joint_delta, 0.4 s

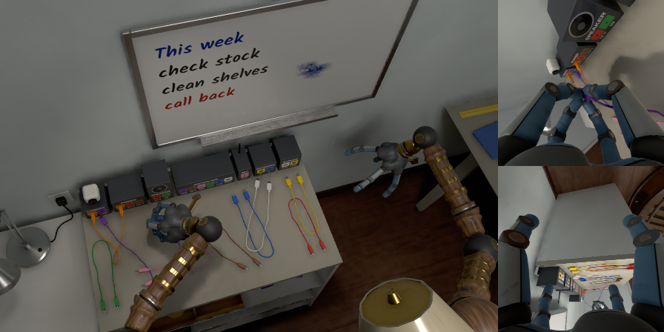R joints 61 57 -68 77 81 -91 -115, 744 -404 94, 9 49 -86, -59 73 36, 195, tips 0 -110 179, 109 0 179, 0 109 179, -109 0 179. L joints 60 66 -97 112 13 -100 140, 754 423 156, 54 58 -61, 22 -80 -55, 10, tips 0 20 178, 10 2 172, -2 -9 172, -21 -4 177. Torso joints 298. Base. Camera 67 357 1755, 44 -17 -88, -29 -96 4

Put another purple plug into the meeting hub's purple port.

Rt500500500m500500500r500500500 L580573539605586600378490t500482491i487499491m501513491r525509485 B500500500
